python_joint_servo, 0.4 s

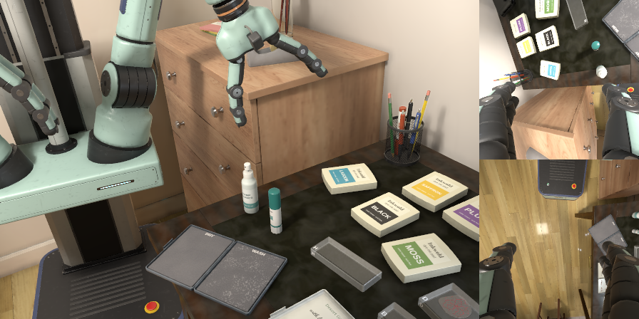R joints -34 30 4 70 -55 113 -88, 532 2 340, 0 0 -100, 0 100 0, 152, tips 0 -92 177, 15 90 178, -15 90 178. L joints 17 -1 11 106 -71 89 70, 440 496 268, 0 41 -91, 0 -91 -41, 152, tips 0 92 176, 15 -91 178, -15 -91 178. Torso joints 353. Camera 1187 211 589, -83 22 -51, 30 95 -9
right.servo_j([-0.601, 0.525, 0.068, 1.221, -0.957, 1.977, -1.537])
right.gripper.move(0.152)
right.move_thumb(0.000, -0.092, 0.177)
right.move_index(0.015, 0.090, 0.178)
right.move_middle(-0.015, 0.090, 0.178)
left.servo_j([0.303, -0.021, 0.190, 1.856, -1.247, 1.546, 1.225])
left.gripper.move(0.152)
left.move_thumb(0.000, 0.092, 0.176)
left.move_index(0.015, -0.091, 0.178)
left.move_middle(-0.015, -0.091, 0.178)
torso.move(0.353)

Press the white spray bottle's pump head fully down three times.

right.servo_j([-0.601, 0.524, 0.068, 1.223, -0.956, 1.975, -1.536])
left.servo_j([0.302, -0.021, 0.191, 1.847, -1.253, 1.562, 1.215])
